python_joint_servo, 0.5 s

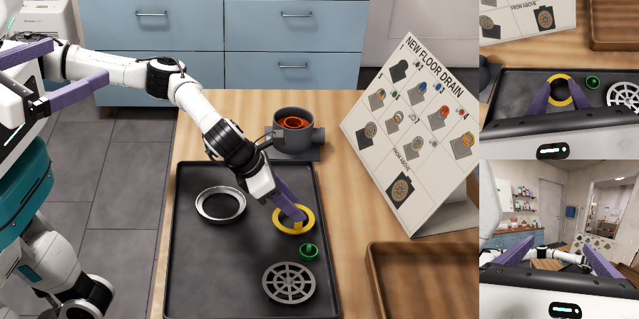R joints 78 46 -15 139 -88 64 40, 318 -38 443, 44 90 -7, 89 -44 -7, 128. L joints 82 11 -77 67 -137 89 76, 687 115 52, 54 24 -81, 41 -91 0, 47. Torso joints 302. Camera 770 -817 939, -17 76 -63, 98 22 1
right.servo_j([1.361, 0.810, -0.264, 2.427, -1.543, 1.120, 0.692])
right.gripper.move(0.128)
left.servo_j([1.429, 0.197, -1.345, 1.164, -2.397, 1.545, 1.326])
left.gripper.move(0.047)
torso.move(0.302)

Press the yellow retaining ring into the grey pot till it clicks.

right.servo_j([1.362, 0.809, -0.265, 2.426, -1.544, 1.121, 0.692])
left.servo_j([1.532, 0.361, -1.267, 1.311, -2.294, 1.629, 1.192])
left.gripper.move(0.060)
